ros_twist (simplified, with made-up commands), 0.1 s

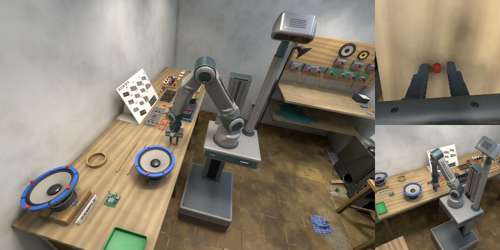R 115 -330 19, 0 0 -100, 17 -99 0, 28. Base. Camera 944 -131 848, -78 -11 -62, -22 97 10

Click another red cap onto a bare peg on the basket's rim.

twist: {linear: {x: 0.000, y: 0.000, z: 0.000}, angular: {x: 0.00, y: 0.00, z: 0.00}}
gripper: {position: 0.028}
cmd_vel: {linear: {x: 0.000, y: 0.000}, angular: {z: 0.00}}
